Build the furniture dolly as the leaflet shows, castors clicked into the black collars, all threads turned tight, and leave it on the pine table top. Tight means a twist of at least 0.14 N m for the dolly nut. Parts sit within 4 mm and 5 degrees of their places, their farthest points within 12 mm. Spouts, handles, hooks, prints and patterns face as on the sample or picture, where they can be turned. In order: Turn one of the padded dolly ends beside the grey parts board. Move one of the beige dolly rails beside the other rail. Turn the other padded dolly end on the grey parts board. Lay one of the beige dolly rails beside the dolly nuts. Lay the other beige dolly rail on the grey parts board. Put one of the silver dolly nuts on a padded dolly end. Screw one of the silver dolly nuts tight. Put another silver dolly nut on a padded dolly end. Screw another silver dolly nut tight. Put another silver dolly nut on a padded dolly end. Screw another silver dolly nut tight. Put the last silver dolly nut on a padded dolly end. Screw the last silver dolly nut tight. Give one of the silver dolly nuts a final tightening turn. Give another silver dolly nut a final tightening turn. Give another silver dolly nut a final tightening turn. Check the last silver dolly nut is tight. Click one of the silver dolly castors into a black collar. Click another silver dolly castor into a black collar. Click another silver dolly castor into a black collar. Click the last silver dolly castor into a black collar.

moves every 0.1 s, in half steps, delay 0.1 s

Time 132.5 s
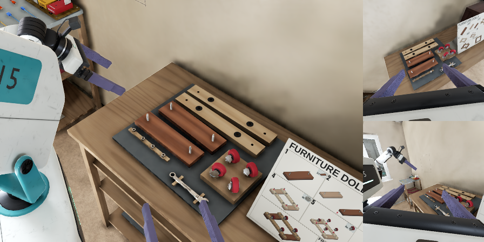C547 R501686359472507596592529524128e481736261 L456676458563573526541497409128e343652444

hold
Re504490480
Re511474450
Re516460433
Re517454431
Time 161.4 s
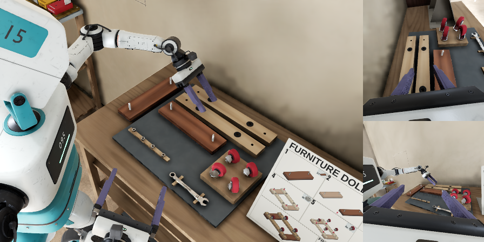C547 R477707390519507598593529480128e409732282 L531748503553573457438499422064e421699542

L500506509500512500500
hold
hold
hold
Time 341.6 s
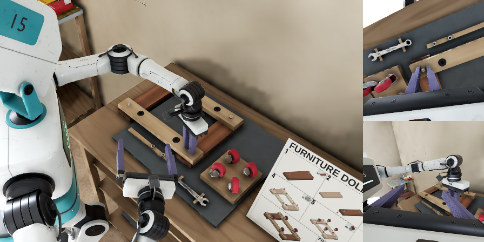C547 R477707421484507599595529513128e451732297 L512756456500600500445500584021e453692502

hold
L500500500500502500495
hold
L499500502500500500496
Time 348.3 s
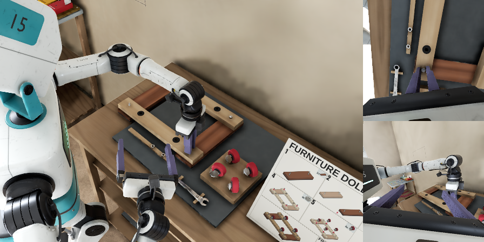C547 R477707421484507599595529513128e451732297 L512756456500600500546500589022e452691502

hold
L501500498500494500500
L500500500500460500500
L500500500500426500500
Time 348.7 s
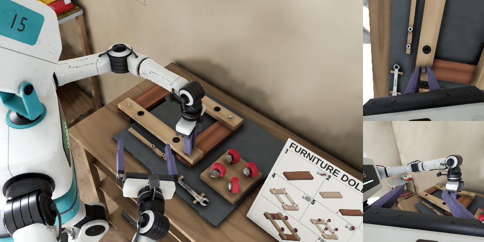C547 R477707421484507599595529513128e451732297 L512756456500600500541500591021e453691502

L500500500500412500500
L501500498500408500500
L501500498500408500500
L500500500500414500500
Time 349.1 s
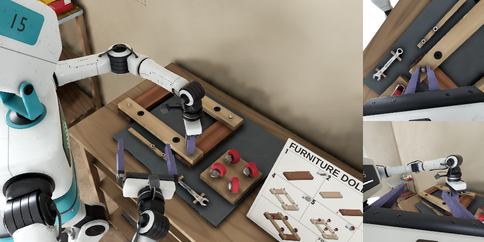C547 R477707421484507599595529513128e451732297 L512756456500600500476500597021e453691502

L500500500500446500500
L500500500500480500500
hold
L500500500500500500495
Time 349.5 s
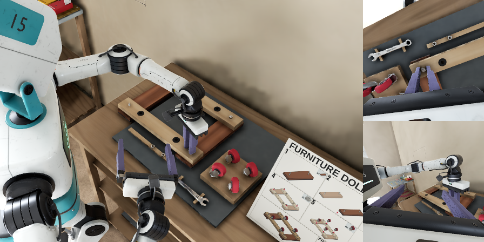C547 R477707421484507599595529513128e451732297 L512756456500600500446500584021e453692502

hold
hold
hold
L500500500500502500495
hold
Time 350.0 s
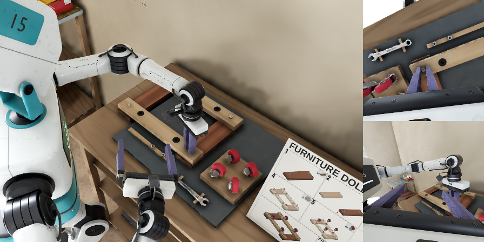C547 R477707421484507599595529513128e451732297 L512756456500600500446500584016e453692502

L500500500500500500496
hold
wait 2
L500500500500540500504
L500500500500578500500
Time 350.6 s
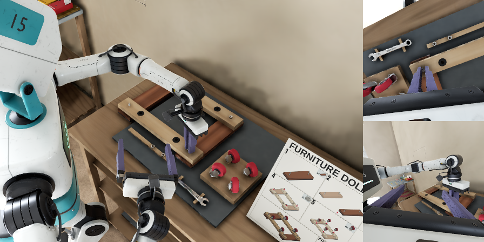C547 R477707421484507599595529513128e451732297 L512756456500600500449500586012e453692502

L500500500500594500500
L498500499500588500500
L497500501500556500504
L499500502500522500500
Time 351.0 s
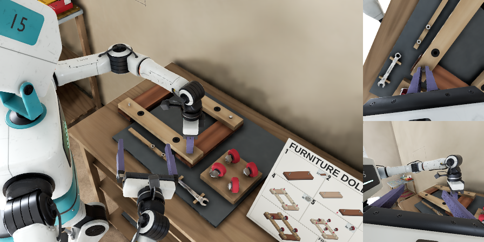C547 R477707421484507599595529513128e451732297 L512756456500600499508501600013e453691502

hold
hold
hold
hold
L500500500502500501510
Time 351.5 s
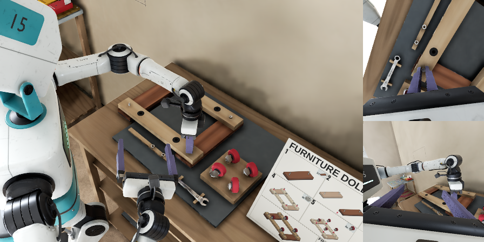C547 R477707421484507599595529513128e451732297 L512756456500600499513501599013e452691502

L500500500502500501509
hold
L500500500
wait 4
L500494500
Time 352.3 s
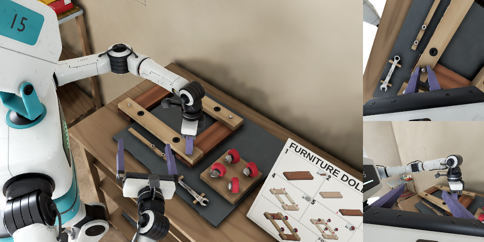C547 R477707421484507599595529513128e451732297 L512756456500600500513500599022e453691502

L500486500
L497476501500496500500
L492472503500492500500
L482472505500486500500
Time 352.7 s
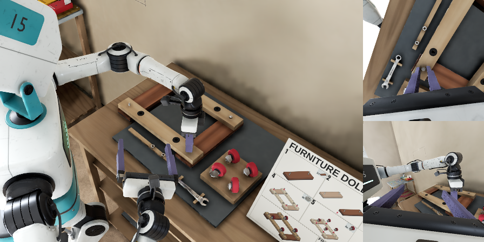C547 R477707421484507599595529513128e451732297 L512752456500600500511500599022e453690502

L475478507500480500500
L469488511500472500500
L464496513500468500500
L462500512500466500500
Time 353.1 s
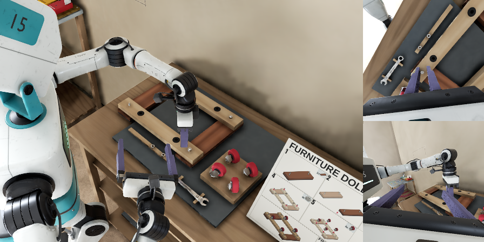C547 R477707421484507599595529513128e451732297 L506748458500600500493500600022e450688507

L460504511499464502500
L460506511499464502500
L460506511500464500500
L459506513500466500500
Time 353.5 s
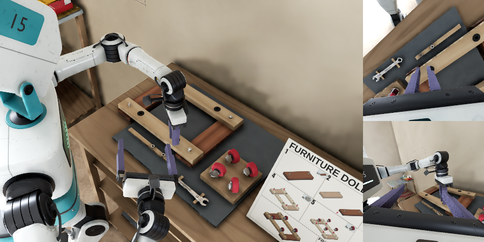C547 R477707421484507599595530513128e451732297 L497749461500600500467500594022e446689514

L459508513499466502500
L462508512499464502500
L462510512499464502500
L460510511499466502500
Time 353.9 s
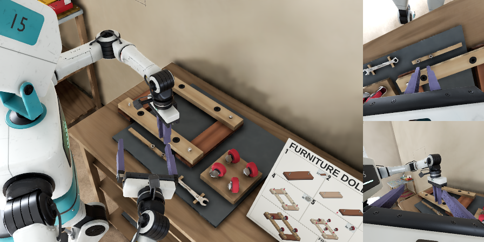C547 R477707421484507599595530513128e451732297 L489751464501600500443501582022e441690520

L462512512500466500500
L467512510502470501500
L472510510501474503500
L480508506499482502500
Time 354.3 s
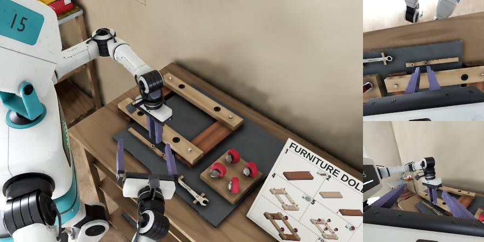C547 R477707421484507599595529513128e451732297 L481753466500600500425500566022e436691525

L488506503500490500500
L493502501500496500500
hold
hold
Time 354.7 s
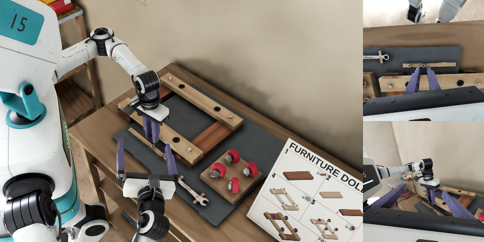C547 R477707421484507599595529513128e451732297 L478754467500600500421500561022e434692527

hold
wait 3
L500508500500502500500
L500518500500506500500
L498530499500510500500
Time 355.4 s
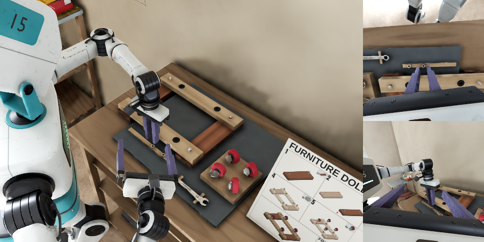C547 R477707421484507599595529513128e451732297 L478755467500600500421500562022e434692527

L499536497500514500500
L499536497500512500500
L500530500500508500500
L500522500
